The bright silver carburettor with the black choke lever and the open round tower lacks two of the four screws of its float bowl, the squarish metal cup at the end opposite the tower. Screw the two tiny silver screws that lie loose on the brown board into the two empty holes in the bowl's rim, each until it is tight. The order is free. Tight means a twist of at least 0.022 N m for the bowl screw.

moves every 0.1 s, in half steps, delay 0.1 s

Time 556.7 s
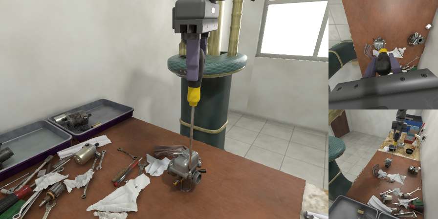C524 R514526347499600502450501413033e516454423

R498498501498572501500
R497500495500574500500
R494500496500574500500
R496500502498574501500
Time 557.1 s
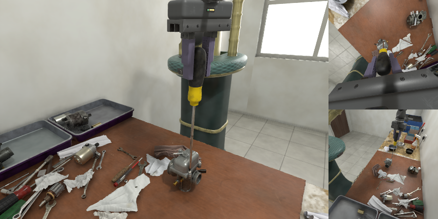C524 R515526346498600502412499453033e520454423

R498500505496574502500
R500500500499574503500
R500500496501574502500
R498500501498572501500
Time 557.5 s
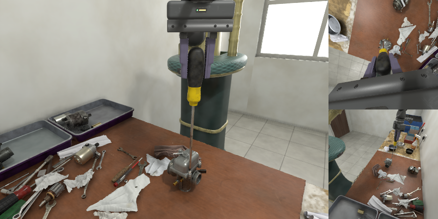C524 R514526347498600502400498508033e523453423

R498500505496572502500
R497500504498572501500
R502500495501574502500
R504500498499574503500
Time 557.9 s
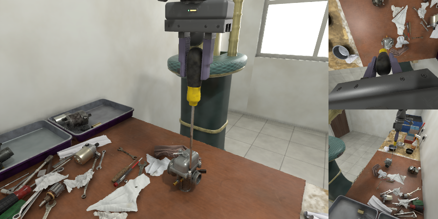C524 R514526347498600501416497554033e526453422

R500500504496572502500
R495500504498574501500
R496498502498574501500
R502500499499572503500
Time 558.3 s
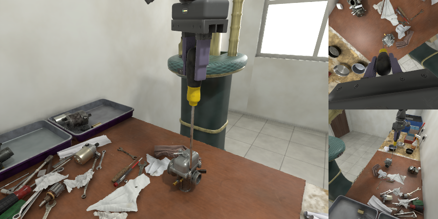C524 R513526347499600502465498594033e528454422

R502500499499572503500
R499500503498574501500
R499500503498574501500
R504500503499574503500
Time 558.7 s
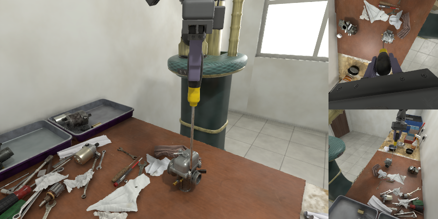C524 R513526347498600502513498599033e532454421

R504500500499572503500
R499500503498574501500
R499500503498574501500
R499500503498572501500
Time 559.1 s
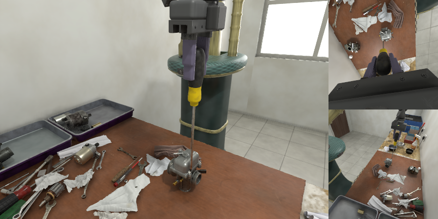C524 R514526347498600502570500572033e535454421

R501500502498574501500
R501500502498572501500
R500500504498566501500
R501500497501554502500
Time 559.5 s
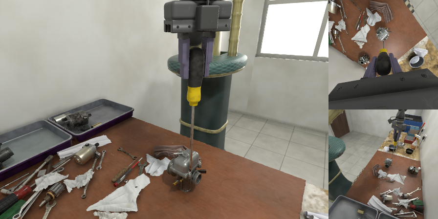C524 R514526348499600501597501524033e538455421

R501500497501532502500
R503500501
R502500504
R498500501
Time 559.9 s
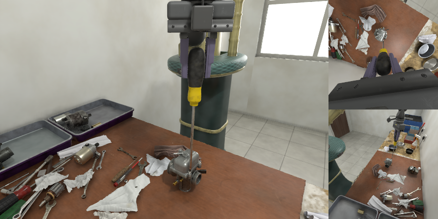C524 R515526348498600502600502498033e541456420

R496500500
R496498502500496500500
R500494500501476502500
R500490496503450501500
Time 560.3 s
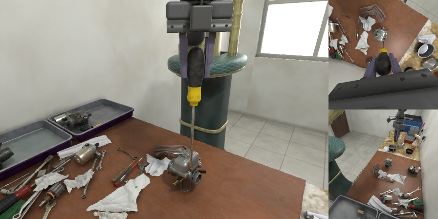C524 R514526348499600501600501499033e540456421

R499490498502420499500
R498496501501398497500
R500496500501388497500
R504498498502384499500
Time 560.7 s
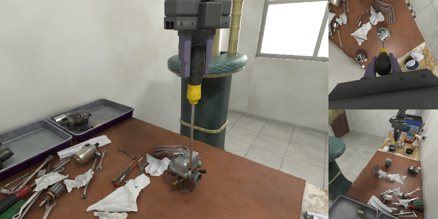C524 R514525347498600502585500553033e536455421

R502500499502386499500
R503498501502386499500
R500498496504386498500
R502498495504386498500
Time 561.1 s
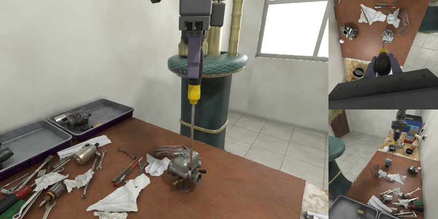C524 R514525347498600502525499597033e532454422

R500498496503386496500
R501498502501386497500
R503498501502386499500
R503498501502386499500
